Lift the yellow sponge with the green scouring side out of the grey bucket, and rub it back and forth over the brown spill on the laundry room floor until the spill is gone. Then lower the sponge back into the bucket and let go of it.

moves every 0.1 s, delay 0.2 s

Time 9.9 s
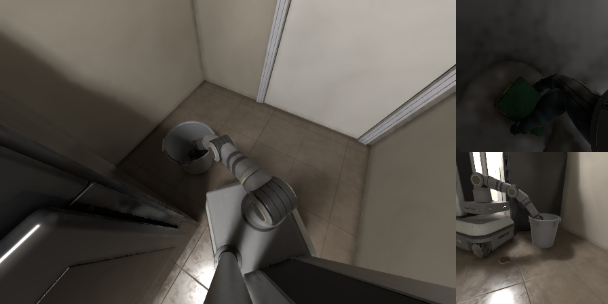C561 R441737369524597492413525543077t513495604i518584605m503584605e491627325

R499499501t500512500i500488500m500489500
Rt500512500i500488500m500488500
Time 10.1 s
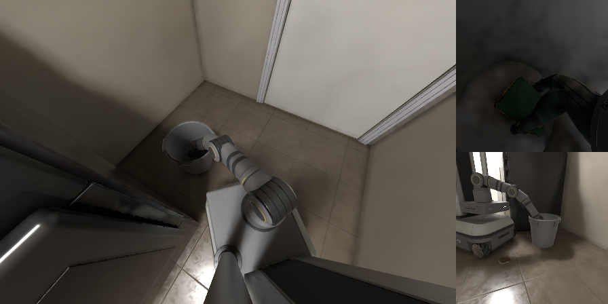C561 R441737369524597492413525543077t513495604i518584605m503584605e491627325

Rt500511500i500489500m500489500
R500500500t500513500i500492500m500495500
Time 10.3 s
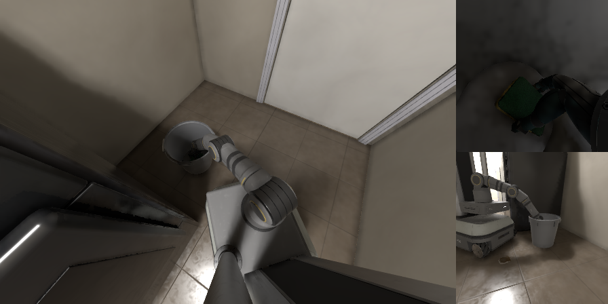C561 R441736370524597492413525543062t513502605i518576605m503577605e490627325

Rt501526497i500484499m500491499
Rt502535492i499478496m500488497
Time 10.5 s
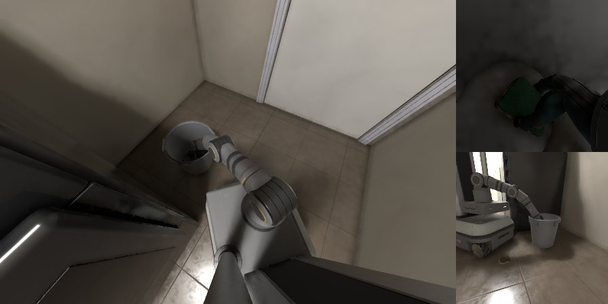C561 R441736370524597492413525543054t513505605i518571605m504572606e490627325

Rt502533491i499478495m500486497
Rt502523493i500483496m500488498
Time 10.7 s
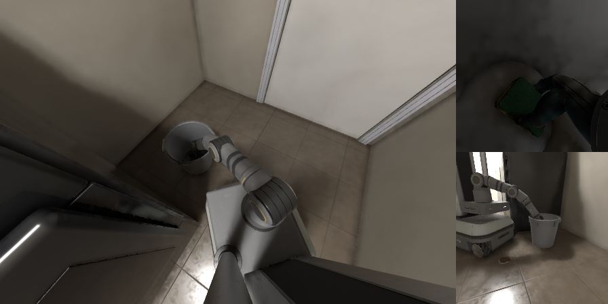C561 R441737370524597492413525543041t513514604i518566605m504570605e490627325

Rt501511497i500490498m500492499
Rt500505499i501493499m500494500
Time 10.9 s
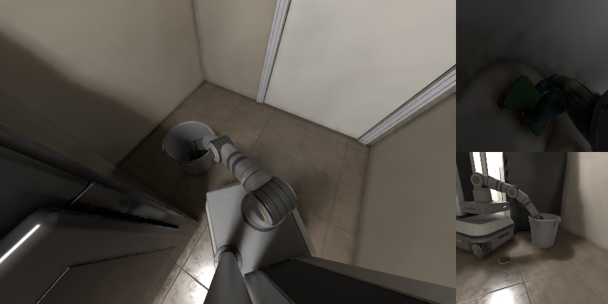C561 R441737370524597492413525543024t514525603i517560604m504564604e490628325

Rt499503500i500495500m500495500
Rt499503500i500496500m500496500
